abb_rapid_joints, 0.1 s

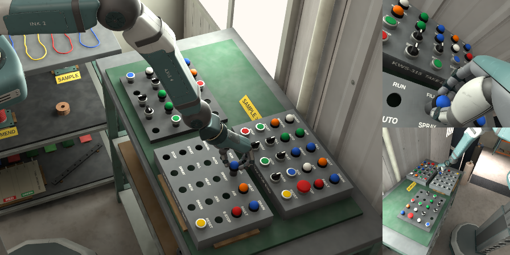R joints 35 75 81 -13 0, 578 -351 101, 0 0 -100, 81 -58 -1, 22, tips 15 28 125, 21 64 125, 4 65 126. Torso joints 939. Camera -113 -1072 1276, 41 56 -72, 82 -58 2
MoveAbsJ [35.5,75.5,81.1,-13.3,0.0], vmax, fine, tool0;
g_MoveTo 21.6;
Set_thumb [15.2,28.2,124.7];
Set_index [21.0,64.4,125.1];
Set_middle [3.5,65.2,125.6];
Set_torso [938.6];

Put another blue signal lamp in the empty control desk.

MoveAbsJ [35.4,78.3,78.8,-13.8,0.0], vmax, fine, tool0;
g_MoveTo 6.6;
Set_thumb [15.6,36.0,122.9];
Set_index [20.8,60.1,124.6];
Set_middle [3.8,61.8,124.5];
